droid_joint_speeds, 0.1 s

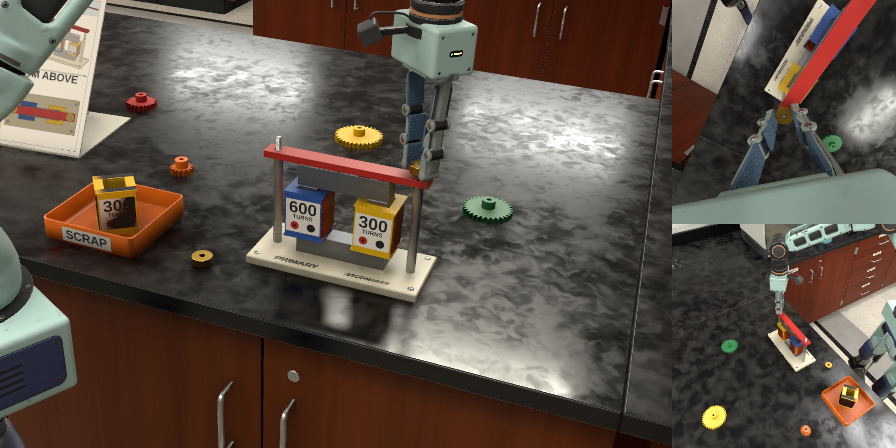R joints 8 37 1 77 0 66 6, 602 -77 187, 0 0 -100, 24 97 0, 27. Torso joints 441. Base. Camera -178 -747 649, 60 64 -48, 74 -67 5

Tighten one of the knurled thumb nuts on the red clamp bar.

[-0.29, 0.01, -0.45, 0.00, 0.31, 0.01, 1.89, 1.00, 0.000, 0.000, 0.000, 0.00]
